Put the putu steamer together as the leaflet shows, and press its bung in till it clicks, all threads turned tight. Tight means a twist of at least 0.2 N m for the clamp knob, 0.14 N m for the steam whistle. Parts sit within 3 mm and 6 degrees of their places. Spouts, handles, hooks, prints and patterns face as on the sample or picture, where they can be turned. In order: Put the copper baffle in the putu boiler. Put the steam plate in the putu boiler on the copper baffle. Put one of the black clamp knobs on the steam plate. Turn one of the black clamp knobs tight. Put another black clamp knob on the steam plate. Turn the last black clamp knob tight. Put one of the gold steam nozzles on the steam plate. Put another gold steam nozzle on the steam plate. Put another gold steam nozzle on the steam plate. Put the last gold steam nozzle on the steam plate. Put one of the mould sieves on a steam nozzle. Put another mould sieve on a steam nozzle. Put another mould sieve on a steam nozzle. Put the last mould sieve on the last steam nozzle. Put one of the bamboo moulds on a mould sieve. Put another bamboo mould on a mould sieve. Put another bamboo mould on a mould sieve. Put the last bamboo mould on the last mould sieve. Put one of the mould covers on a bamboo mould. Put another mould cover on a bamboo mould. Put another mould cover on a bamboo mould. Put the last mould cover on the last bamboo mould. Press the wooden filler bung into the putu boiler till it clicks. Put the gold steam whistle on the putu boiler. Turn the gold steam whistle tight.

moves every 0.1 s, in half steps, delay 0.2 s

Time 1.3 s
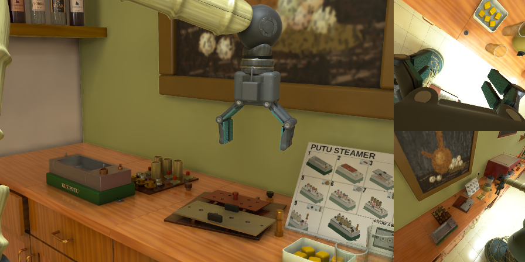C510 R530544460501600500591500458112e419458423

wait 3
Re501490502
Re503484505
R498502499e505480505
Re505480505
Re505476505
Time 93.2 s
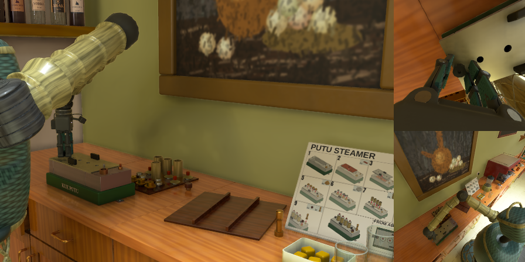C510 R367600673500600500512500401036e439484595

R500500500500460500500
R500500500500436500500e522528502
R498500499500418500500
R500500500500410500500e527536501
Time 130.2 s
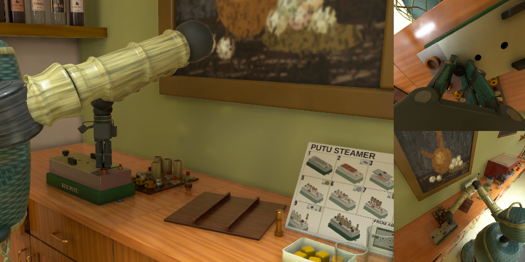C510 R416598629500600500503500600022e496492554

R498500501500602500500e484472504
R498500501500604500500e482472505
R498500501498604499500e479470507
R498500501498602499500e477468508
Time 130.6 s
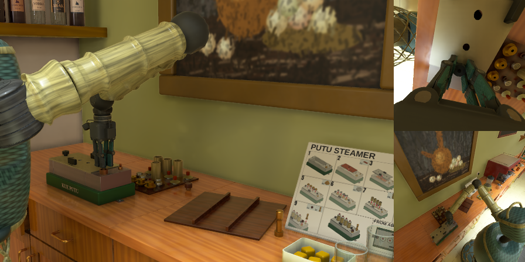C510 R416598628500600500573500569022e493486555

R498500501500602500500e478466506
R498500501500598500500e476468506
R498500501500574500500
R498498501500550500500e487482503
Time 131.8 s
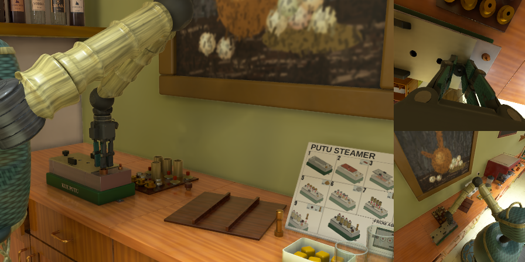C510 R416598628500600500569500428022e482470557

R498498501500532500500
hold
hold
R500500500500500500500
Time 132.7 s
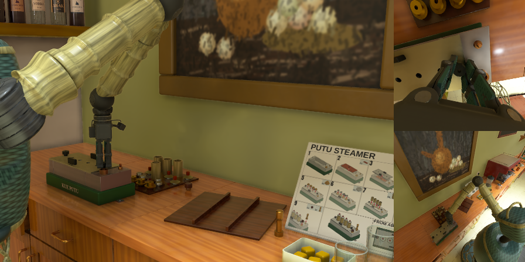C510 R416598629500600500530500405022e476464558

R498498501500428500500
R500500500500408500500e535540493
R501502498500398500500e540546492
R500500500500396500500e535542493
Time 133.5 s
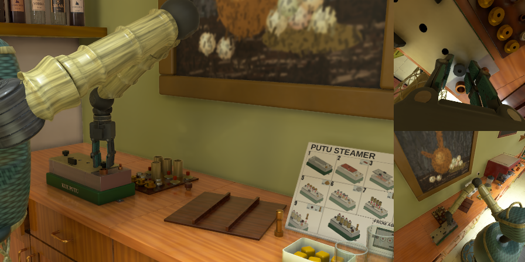C510 R416598629500600500599500483036e487476557

R500500500500398500500
R498500499500398500500e518530495
R498500499500398500500
R500502500500398500500e518530495
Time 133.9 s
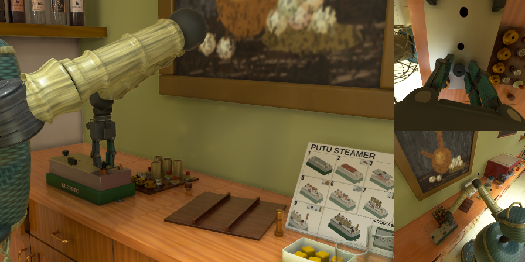C510 R416598629500600500576500565036e492484555

R500500500500398500500
R500502500499398502500e516528496
R500498500500398500500e516528494
R500500500502396501500
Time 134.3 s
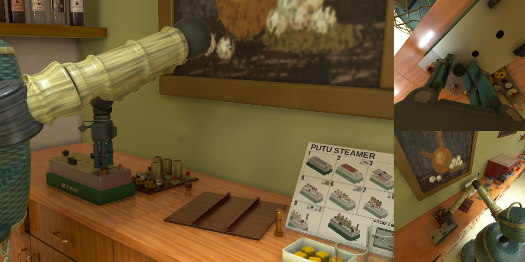C510 R416598629501600500508500600036e495490555

R498502499500396500500e509520498
R498498501500398500500e511524497
R499500502500398500500
R500502500500398500500e509518496
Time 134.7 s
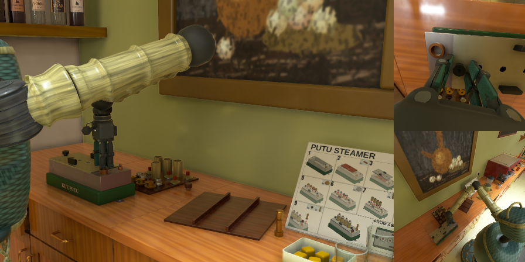C510 R415598629501600500436500576036e498495554

R500500500499398502500e512524495
R500498500499396502500e509522496
R500500500500396500500e507518498
R498500499502402501500
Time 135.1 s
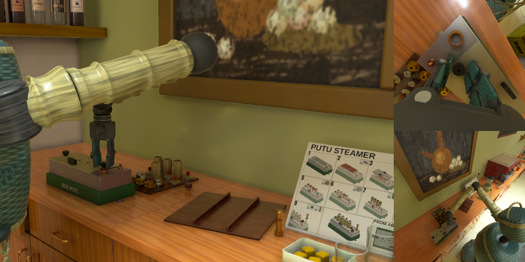C510 R416598629500600500400500509036e500500553

R498500499502420501500e505512497
R500500500500444500482
R500500500500490500500
R500500500500536500500e498496501
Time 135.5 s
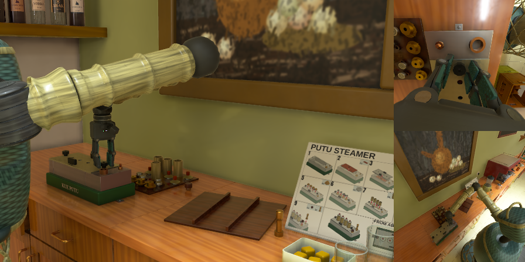C510 R415598629500600500416500446036e501503553

R500500500498570499500e498494501
R500500500500592500500e496486501
R498500499500602500493e493484502
R498500499498598499504e493484504
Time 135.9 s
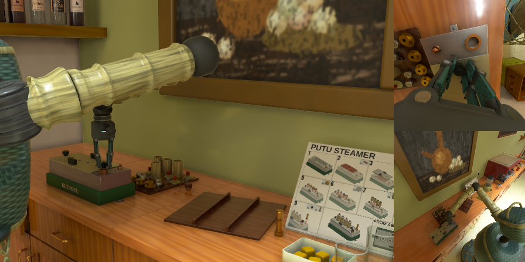C510 R416598629500600500406500467024e501503553

R498500499498574499500
R498500499498548499500e498492501
R498500499500536500500
R498500499500534500500
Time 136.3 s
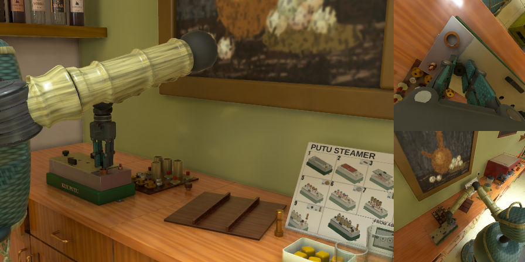C510 R416598629500600500407500537024e500499553

R498500499498534499500e497496503
R498500499498540499500
R498500499500562500500e496490501
R498500499498588499500e493484502
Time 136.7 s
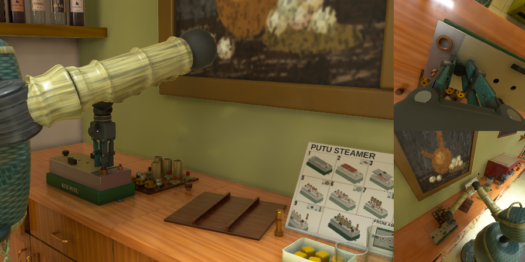C510 R416598629500600500421500561024e499498553

R498500501498600499500e491478504
R498500501498598499500e488478505
R498500501498574499500
R498500501498548499500e495490503
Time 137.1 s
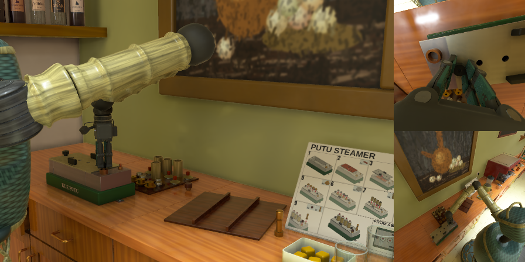C510 R416598629500600500474500597024e498494554

R498500501498536499500
R498500501500534500500
R498500501500534500500e495494503
R498500501498538499500
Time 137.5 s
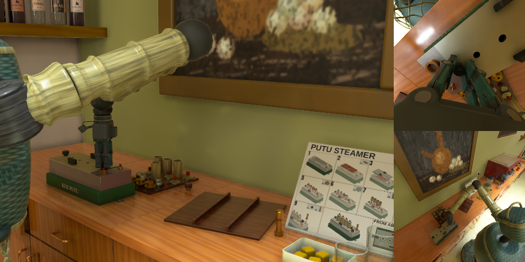C510 R416598628500600500511500599024e496491554

R498500501500562500500e493488504
R498500501500588500500
R498500501500600500500e484474506
R498500501500602500500
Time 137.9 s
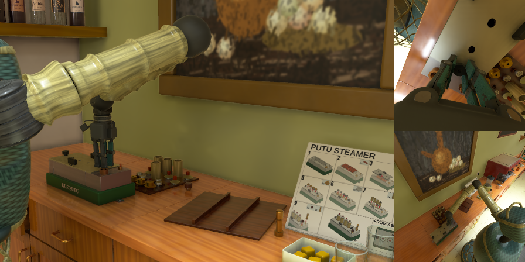C510 R416598628501600500550500586024e495489555

R498500501500602500500e482472505
R498500501498604499500
R498500501498604499500e478470506
R498500501500602500500
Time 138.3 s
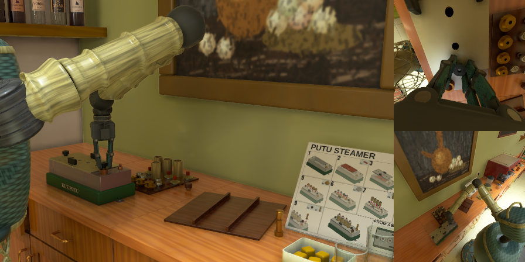C510 R416598628501600500596499527024e491482555

R498500501500602500500e473466507
R498500501500602500500e473466509
R498500501500604500500e469464508
R498500501500600500500
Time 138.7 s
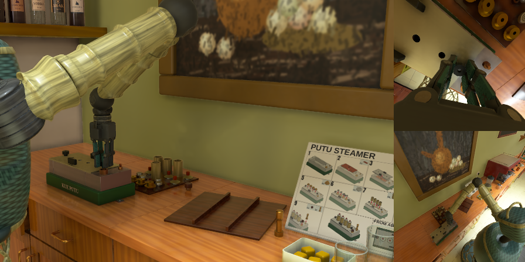C510 R416598628500600500587500452024e486475557

R498500501500582500500e469468508
R498500501498558499500
R498500501498532499500
hold
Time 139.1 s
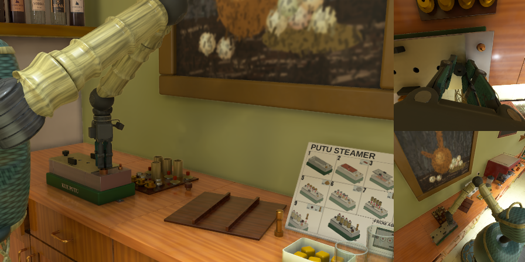C510 R416598628500600500539500408024e479467558

hold
R500500500500500500500
hold
hold
hold
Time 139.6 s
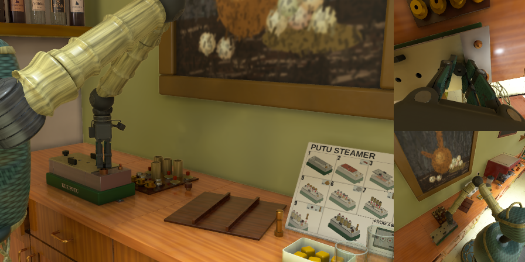C510 R416598628500600500530500405024e477465558

R498500501500476500513
R498500501500452500500e519522499
R500500500500428500500
R502500499500410500500e535540493
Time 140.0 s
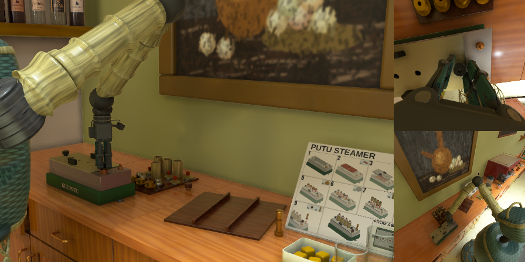C510 R415599629500600500541500409037e478466558

R500500500500400500500e535544493
R500502500500398500500e531542494
R499500502500398500500e529538493
R498500499500398500500
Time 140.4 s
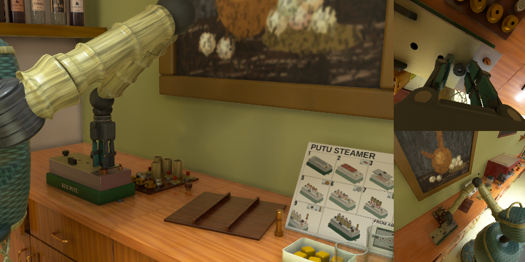C510 R416598629500600500589500455037e485473557

R500500500500398500500e524534494
R498500499500400500500
R500500500502400501500e520532495
R500500500502398501500e521534493
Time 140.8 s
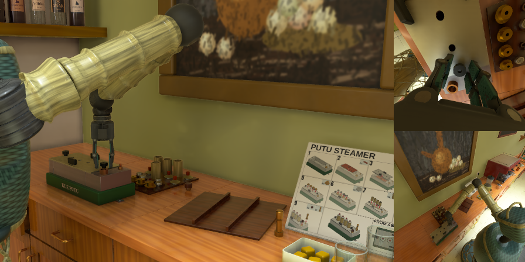C510 R416599629501600500595500530037e490481556

R500500500500398500500
R500500500500400500500e513528497
R498500501500400500500
R498502499500398500500e513528497
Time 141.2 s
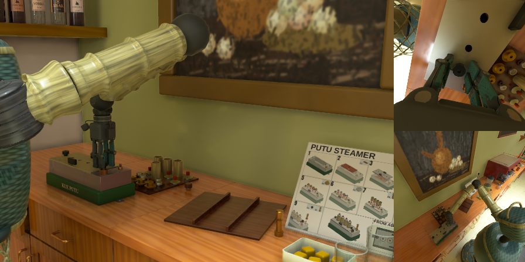C510 R416599629500600500556500583037e494487555

R500500500500398500500
R500500500500400500500e514524495
R500500500500400500500
R500500500500402500500e511522497
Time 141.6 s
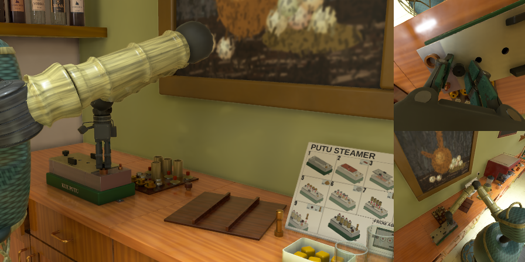C510 R416599629501600500474500596037e497493554

R500500500500420500500
R500500500499446502481
R500500500500490500500e502504499
R498500499500532500500e501498498
